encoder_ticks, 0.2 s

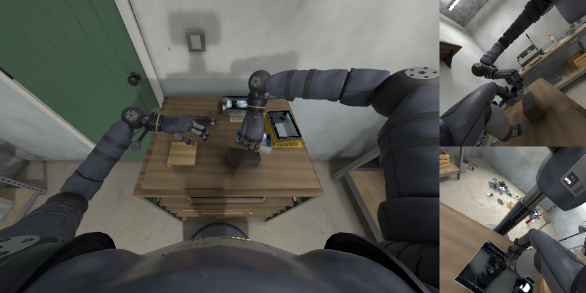R joints 95 29 -109 87 -52 90 60, 439 -125 149, 0 0 -100, -99 14 0, 0, tips 16 39 123, 24 52 125, 5 51 124, -10 40 62, -21 39 56. L joints 26 38 -27 106 106 -68 -59, 446 80 172, 0 -56 -83, 0 83 -56, 45, tips 15 -17 124, 23 -77 126, 6 -77 125, -10 -40 66, -22 -39 60. Torso joints 795. Base. Head 0 56. Camera 121 1 614, 56 0 -83, 0 -100 0
3123,2373,806,3043,1461,3078,2736,0,16,39,123,24,52,125,5,51,124,-10,40,62,-21,39,56,2346,2486,1743,3256,3259,1278,1380,45,15,-17,124,23,-77,126,6,-77,125,-10,-40,66,-22,-39,60,795,0,0,2048,2049,2685

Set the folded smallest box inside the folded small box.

3122,2411,811,2974,1489,3065,2780,0,19,65,112,20,40,119,5,38,118,-10,40,59,-20,39,54,2346,2486,1743,3256,3259,1278,1380,45,15,-17,124,24,-77,125,6,-77,125,-10,-40,66,-21,-39,60,795,0,0,2048,2050,2684
